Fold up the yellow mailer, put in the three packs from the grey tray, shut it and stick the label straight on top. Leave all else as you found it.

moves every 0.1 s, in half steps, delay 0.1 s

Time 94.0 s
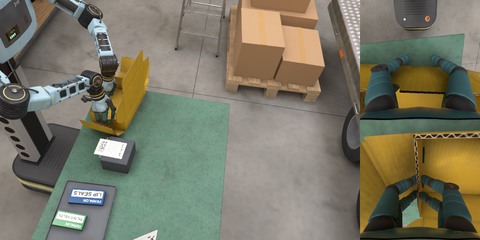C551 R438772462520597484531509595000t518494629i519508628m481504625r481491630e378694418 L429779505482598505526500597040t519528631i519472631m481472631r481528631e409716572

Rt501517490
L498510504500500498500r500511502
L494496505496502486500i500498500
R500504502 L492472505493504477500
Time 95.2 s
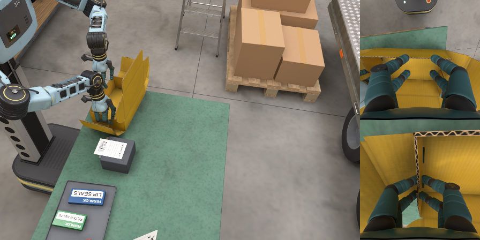C551 R438772462520597484531509595000t519495628i519508627m481504625r481490630e378695417 L431753508503600495528504596041t519528631i519471631m481471631r481529631e412708584

L568424535483500514500
L553444526487500510500
L530468515493500507500
L511486507
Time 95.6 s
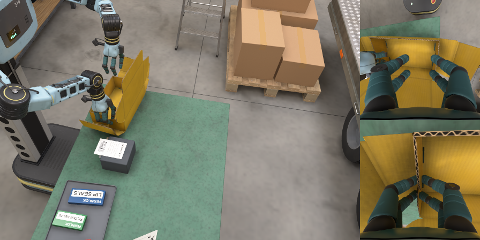C551 R439772462520597484531509595000t519495628i519508627m481504625r481490630e378695417 L442740513496599485528516595041t519528631i519471631m481471631r481529631e414703589

hold
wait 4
L500502500
hold
hold
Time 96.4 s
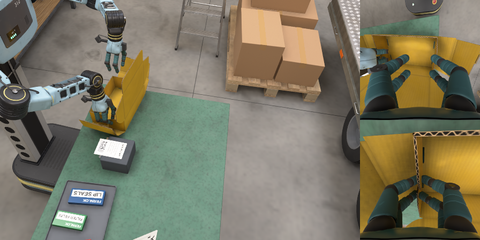C551 R439772462520597484531509595000t519495628i519508627m481504625r481490630e378695417 L444738514495598483528517594041t519528631i519471631m481471631r481529631e414702590

L498500498
hold
hold
hold
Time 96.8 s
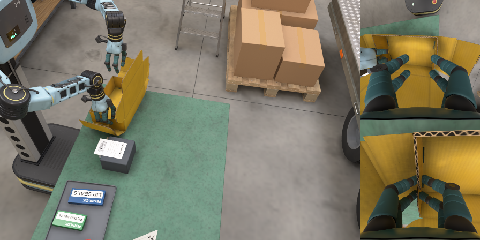C551 R439772462520597484531509595000t519495628i519508627m481504625r481490630e378695417 L444738513495598483528517594041t519528631i519471631m481471631r481529631e414702590

Lt500502501i500498501m500498501r500502501
Lt500511502i500489502m500489502r500511502
Lt500524502i500476502m500476502r500524502
Lt500530500i500468500m500468500r500532500
Lt500526498i500473498m500473498r500527498
